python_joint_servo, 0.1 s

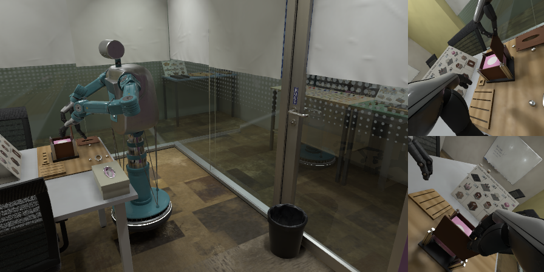R joints 63 18 -71 124 28 -108 80, 413 -19 970, -1 4 -100, 100 6 -1, 0, tips 16 41 125, 22 55 125, 4 54 125. L joints 53 74 -58 125 73 -51 3, 419 251 950, 0 0 -100, -70 71 0, 96, tips 15 29 113, 22 -122 114, 4 -123 115. Torso joints 325. Base. Camera 530 2005 1517, -45 -82 -34, -87 49 -2
right.servo_j([1.102, 0.321, -1.242, 2.164, 0.484, -1.877, 1.388])
right.gripper.move(0.000)
right.move_thumb(0.016, 0.041, 0.125)
right.move_index(0.022, 0.055, 0.125)
right.move_middle(0.004, 0.054, 0.125)
left.servo_j([0.921, 1.290, -1.005, 2.176, 1.279, -0.892, 0.056])
left.gripper.move(0.096)
left.move_thumb(0.015, 0.029, 0.113)
left.move_index(0.022, -0.122, 0.114)
left.move_middle(0.004, -0.123, 0.115)
torso.move(0.325)
base.move(0.000, 0.000, 0.000)

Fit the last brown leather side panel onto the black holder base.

right.servo_j([1.095, 0.326, -1.246, 2.166, 0.476, -1.871, 1.388])
right.move_thumb(0.019, 0.059, 0.117)
right.move_index(0.020, 0.041, 0.118)
right.move_middle(0.005, 0.048, 0.121)
left.move_index(0.021, -0.123, 0.114)
